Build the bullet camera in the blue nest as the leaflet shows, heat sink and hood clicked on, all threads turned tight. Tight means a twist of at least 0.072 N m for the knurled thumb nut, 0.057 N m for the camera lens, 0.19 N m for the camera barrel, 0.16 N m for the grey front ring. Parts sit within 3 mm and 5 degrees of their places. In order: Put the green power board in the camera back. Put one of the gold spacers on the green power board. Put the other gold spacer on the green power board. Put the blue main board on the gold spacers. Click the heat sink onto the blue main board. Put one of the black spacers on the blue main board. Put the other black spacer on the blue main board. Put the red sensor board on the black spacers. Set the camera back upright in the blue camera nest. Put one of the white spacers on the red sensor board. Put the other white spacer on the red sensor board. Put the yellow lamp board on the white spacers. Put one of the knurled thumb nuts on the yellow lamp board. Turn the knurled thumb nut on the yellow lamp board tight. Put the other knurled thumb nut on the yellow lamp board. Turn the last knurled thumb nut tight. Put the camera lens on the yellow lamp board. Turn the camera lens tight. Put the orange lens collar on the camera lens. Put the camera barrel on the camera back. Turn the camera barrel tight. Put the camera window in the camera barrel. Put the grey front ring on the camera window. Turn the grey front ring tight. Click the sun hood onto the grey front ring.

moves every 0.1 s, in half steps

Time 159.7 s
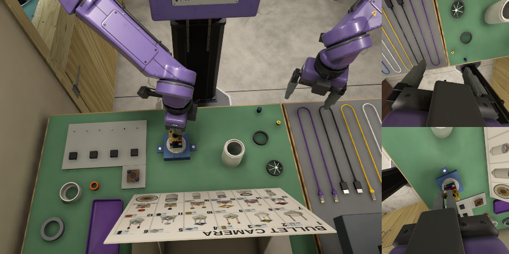C562 R490673337500600500472500404011e431574378 L576658350500600500406500534094e626577413

R498500500500660500500
R498500500500660502500
R498500500500660502500e567458525
R498500498500660500500
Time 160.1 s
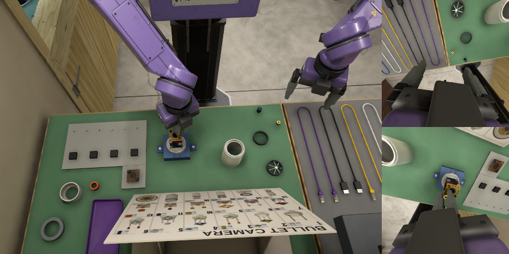C562 R489673337500600500408500462011e441566382 L576658350500600500406500534094e626578413

R498500498500660500500
R498500498500660500500
R498500500500660500500
R498500500500660502500e574482530
